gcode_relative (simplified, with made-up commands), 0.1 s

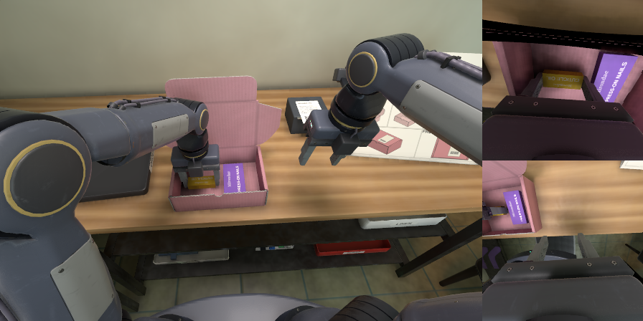R 368 -187 172, 14 9 -99, 2 -100 -9, 60. L 434 83 19, 0 0 -100, 2 -100 0, 74. Base. Camera 50 -5 540, 66 -4 -75, -5 -100 0

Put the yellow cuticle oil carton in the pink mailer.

T2 G91 G1 X0.0 Y0.0 Z0.0 A0.0 B0.0 C0.0 S84.6
